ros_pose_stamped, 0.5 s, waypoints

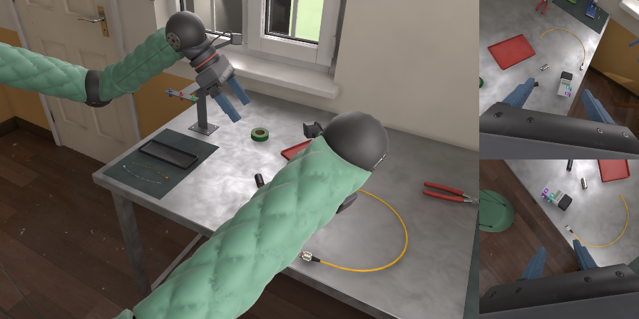R 938 -172 1099, -4 38 -93, 90 41 13, 53. L 851 142 1141, 54 -29 -79, -37 -92 9, 92. Camera 732 -643 1578, 12 79 -60, 99 -15 0
right_pose: {position: {x: 0.9381, y: -0.1717, z: 1.0986}, orientation: {x: -0.519, y: -0.833, z: -0.152, w: 0.118}}
right_gripper: {position: 0.0532}
left_pose: {position: {x: 0.8514, y: 0.1421, z: 1.1407}, orientation: {x: 0.930, y: -0.167, z: 0.309, w: 0.103}}
left_gripper: {position: 0.0920}

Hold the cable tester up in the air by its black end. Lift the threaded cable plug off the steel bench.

right_pose: {position: {x: 0.9826, y: -0.1288, z: 0.9796}, orientation: {x: -0.354, y: -0.921, z: -0.076, w: 0.145}}
right_gripper: {position: 0.0422}
left_pose: {position: {x: 0.8885, y: 0.0639, z: 0.9948}, orientation: {x: 0.940, y: -0.192, z: 0.272, w: 0.068}}
left_gripper: {position: 0.0880}
